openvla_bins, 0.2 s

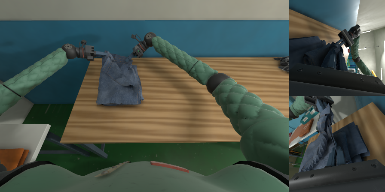R -123 -255 857, -79 57 25, -12 -54 83, 5. L -255 -273 809, 93 -3 36, 36 -15 -92, 7. Base. Head 0 54. Camera 1495, 0 -57 -82

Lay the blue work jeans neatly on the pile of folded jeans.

129 125 139 129 136 113 15 126 129 147 108 118 130 10 128 128 128 128 128
